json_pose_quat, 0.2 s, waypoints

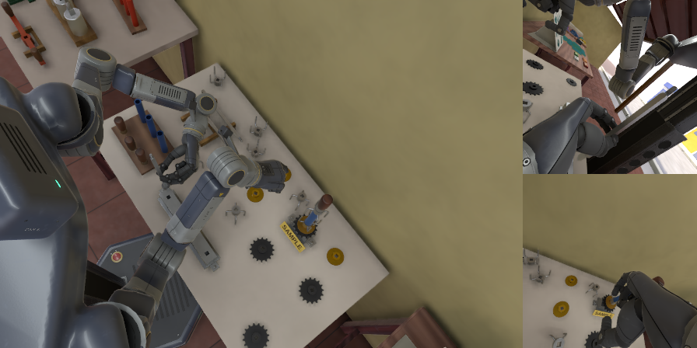R 476 66 1014, 0 0 -100, 100 0 0, 25, tips 16 19 106, 17 74 107, 6 44 74, -10 40 66, -21 39 60. L 226 185 965, -94 -29 -17, -30 95 1, 5, tips 15 -37 124, 23 -57 126, 6 -58 125, -10 -43 56, -21 -40 54. Base. Camera 255 -244 1946, 22 33 -92, 94 -33 10
{"right": {"position": [0.476, 0.066, 1.014], "rotation": [0.000, -0.707, -0.707, 0.001], "gripper": 0.025, "thumb": [0.016, 0.019, 0.106], "index": [0.017, 0.074, 0.107], "middle": [0.006, 0.044, 0.074], "ring": [-0.010, 0.040, 0.066], "little": [-0.021, 0.039, 0.060]}, "left": {"position": [0.226, 0.185, 0.965], "rotation": [0.637, 0.117, -0.756, 0.096], "gripper": 0.005, "thumb": [0.015, -0.037, 0.124], "index": [0.023, -0.057, 0.126], "middle": [0.006, -0.058, 0.125], "ring": [-0.010, -0.043, 0.056], "little": [-0.021, -0.040, 0.054]}, "base": [0.000, 0.000, 0.000]}

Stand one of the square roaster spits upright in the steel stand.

{"right": {"rotation": [0.001, -0.707, -0.707, 0.001], "gripper": 0.024, "index": [0.016, 0.074, 0.107], "ring": [-0.010, 0.040, 0.065]}, "left": {"position": [0.226, 0.186, 0.955], "gripper": 0.000, "thumb": [0.018, -0.053, 0.118], "index": [0.022, -0.047, 0.122], "middle": [0.006, -0.050, 0.121], "little": [-0.020, -0.040, 0.055]}}
